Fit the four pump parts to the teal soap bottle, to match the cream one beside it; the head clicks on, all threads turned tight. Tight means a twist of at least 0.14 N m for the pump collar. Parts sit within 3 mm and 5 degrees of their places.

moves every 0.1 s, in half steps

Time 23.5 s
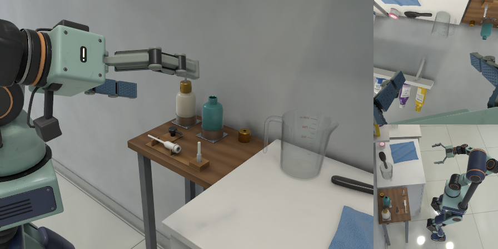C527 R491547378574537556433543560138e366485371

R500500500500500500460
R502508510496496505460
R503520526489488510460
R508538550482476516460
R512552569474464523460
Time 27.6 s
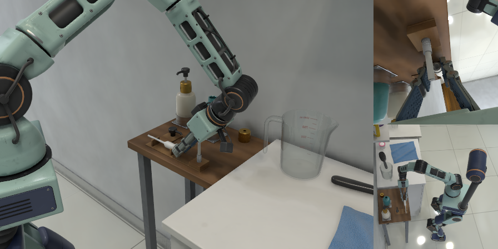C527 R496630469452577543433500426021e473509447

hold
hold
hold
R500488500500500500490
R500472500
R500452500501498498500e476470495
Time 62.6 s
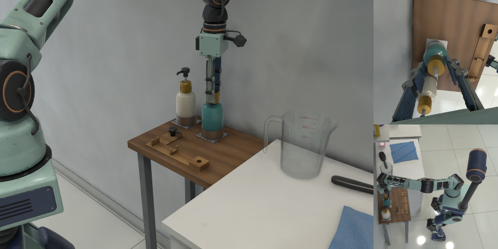C527 R519601502500600500476500403046e439510472

R500500500500390500500
R501500498500392500500e513482482
R500500500500392500500
R498500499500392500500
R500498500502392501500e513484482
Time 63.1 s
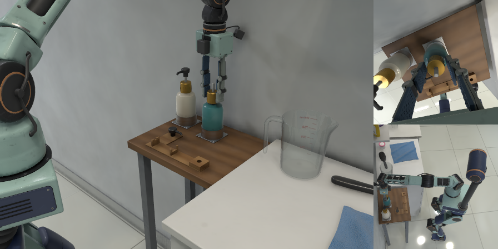C527 R519602502500600500572500431046e443505466

R500500500500392500500
R500500500500392500500
R500498500500392500500
R501500498500390500500e516486481
R500500500502392501500
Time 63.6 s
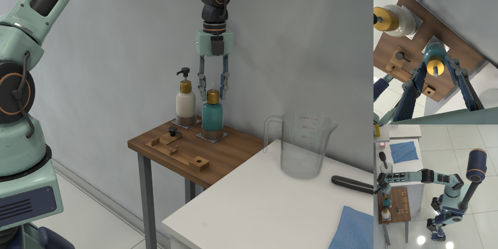C527 R519602502500600500596500526046e448501461

R500500500502392501500
R500500500501390498500e516490481
R500500500501390498500
R499500502500392500500
R501498498500394500500e517492482
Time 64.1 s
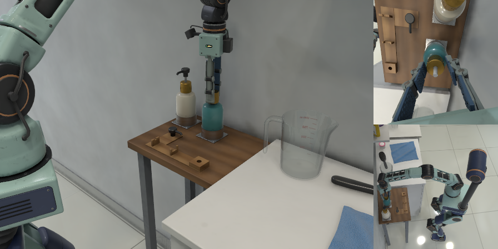C527 R519602502500600500526500597046e453498455

R500500500500400500500
R500500500500410500500
R502500501502438501500
R500500500502472501500
R500500500500494500500
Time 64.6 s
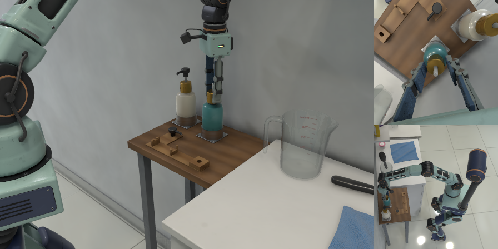C527 R519602502500600500468500595046e457497451

hold
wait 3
R497500501
hold
hold
hold
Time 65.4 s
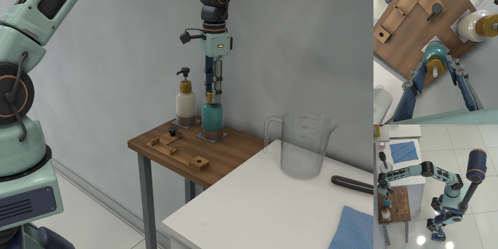C527 R519602502500600500469500595046e456497451

R500500500500500500483
hold
hold
hold
hold
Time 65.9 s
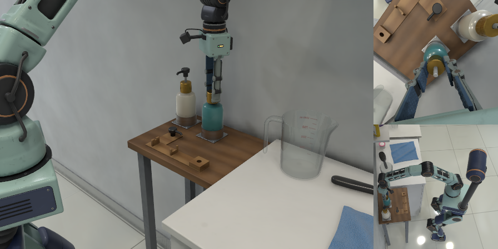C527 R519602502500600500469500595036e456497451

hold
R500500500500518500490
R500502500500550500500e487504514
R500502500500578500500
R499502502500596500500
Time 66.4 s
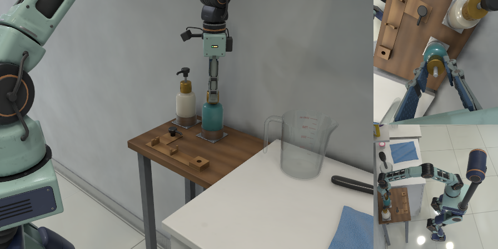C527 R519602502500600500512500599035e454497453

R499502502500606500500
R499502502500608500500e480510524
R500502500500608500500
R499502502500610500500
R499502502500608500500e482514525
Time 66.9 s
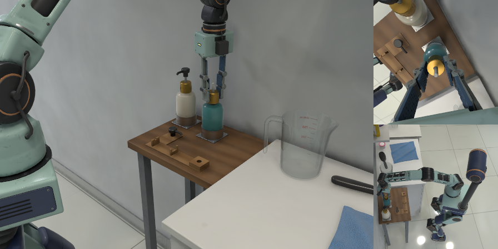C527 R519602502500600500592500540035e449499459

R499502502499608502500
R499502502499608502500
R499502502499608502500e482518525
R499502502499610502500
R499502502499608502500
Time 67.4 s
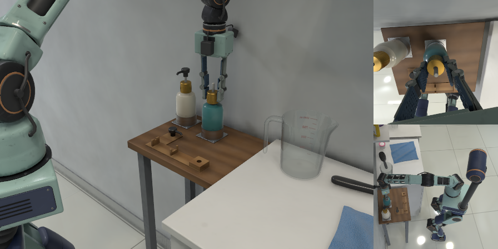C527 R519602502500600500581500441035e444504465

R499502502500608500500
R499502502500610500500e484520521
R499502502500610500500
R499502502500608500500
R499502502500610500500e485524522
